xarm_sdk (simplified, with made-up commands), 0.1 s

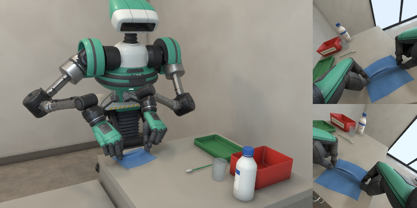R 509 -246 874, -6 25 -97, 98 19 -1, 0, tips 16 37 125, 17 51 126, 6 45 63, -10 41 57, -22 41 51. L 492 -123 875, 3 -25 -97, -98 -20 2, 0, tips 16 -39 125, 17 -51 126, 6 -45 63, -10 -41 57, -22 -41 51. Camera 1382 -574 1336, -84 46 -28, 47 88 2
right.set_servo_cartesian([508.6, -245.7, 873.9, -179.2, -14.8, 100.5])
right.set_gripper_position(0)
right.move_thumb(15.6, 36.6, 125.0)
right.move_index(17.0, 51.0, 125.5)
right.move_middle(6.0, 44.5, 63.2)
right.move_ring(-9.7, 41.1, 57.0)
right.move_little(-21.7, 41.3, 51.4)
left.set_servo_cartesian([491.6, -122.7, 874.7, 179.0, -14.5, -78.4])
left.set_gripper_position(0)
left.move_thumb(15.7, -39.1, 124.8)
left.move_index(16.9, -51.3, 125.6)
left.move_middle(6.1, -44.6, 63.3)
left.move_ring(-10.2, -41.5, 56.9)
left.move_little(-21.7, -41.4, 51.3)

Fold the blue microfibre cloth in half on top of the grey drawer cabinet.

right.set_servo_cartesian([507.9, -245.2, 886.4, -179.2, -14.7, 100.5])
right.set_gripper_position(3)
right.move_thumb(15.6, 43.7, 123.0)
right.move_index(18.0, 45.0, 123.5)
right.move_middle(6.0, 44.5, 65.7)
right.move_ring(-9.7, 41.7, 58.4)
right.move_little(-21.2, 40.7, 52.9)
left.set_servo_cartesian([491.8, -122.8, 887.1, 179.1, -14.5, -78.4])
left.move_thumb(15.8, -44.8, 122.6)
left.move_index(18.0, -45.1, 123.7)
left.move_middle(6.1, -44.1, 65.8)
left.move_ring(-10.4, -42.2, 58.0)
left.move_little(-21.5, -41.0, 52.6)
